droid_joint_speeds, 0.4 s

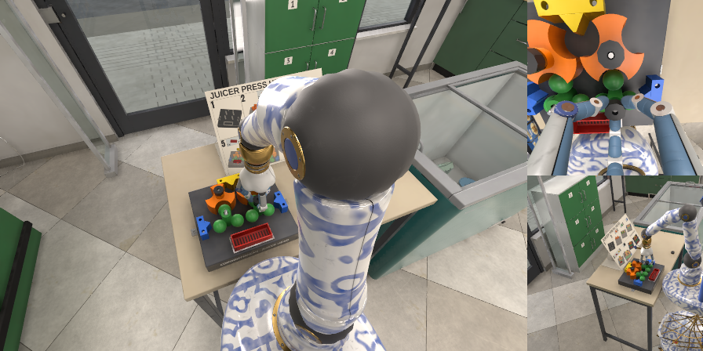R joints -36 5 -37 131 4 45 119, 374 5 113, 0 0 -100, -54 -84 0, 22, tips 0 -19 145, 16 9 145, -17 10 146. Torso joints 525. Base. Head -21 51. Camera 12 124 693, 59 -22 -78, -35 -94 0

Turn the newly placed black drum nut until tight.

[-0.06, 0.02, -0.07, -0.01, 0.02, 0.01, 1.33, 0.94, 0.000, -0.055, 0.027, 0.068, 0.022, 0.040, -0.062, 0.051, 0.048, 0.000, 0.000, 0.000, 0.000, 0.00, 0.00]
